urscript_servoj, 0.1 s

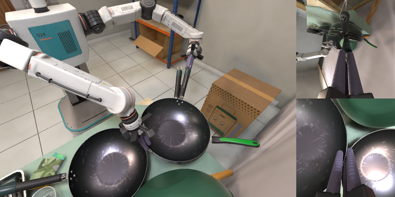R joints 109 -8 41 55 111 50 -20, 810 88 118, 41 11 -90, 79 -54 29, 13. L joints 137 81 20 70 24 -83 -54, 608 560 205, 51 -79 -35, 66 61 -43, 9. Torso joints 470. Camera 1013 -45 668, -55 40 -73, 61 80 -1
servoj([1.9005, -0.1362, 0.7125, 0.9513, 1.9300, 0.8767, -0.3466]) # right
rq_move(226) # right
servoj([2.3864, 1.4104, 0.3406, 1.2147, 0.4243, -1.4524, -0.9366]) # left
rq_move(235) # left
set_torso([0.470])

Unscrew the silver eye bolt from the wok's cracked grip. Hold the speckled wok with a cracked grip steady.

servoj([1.8980, -0.1436, 0.7075, 0.9461, 1.9251, 0.8838, -0.3608]) # right
rq_move(254) # right
servoj([2.4323, 1.3913, 0.2717, 1.2185, 0.4512, -1.4355, -0.5883]) # left
rq_move(253) # left
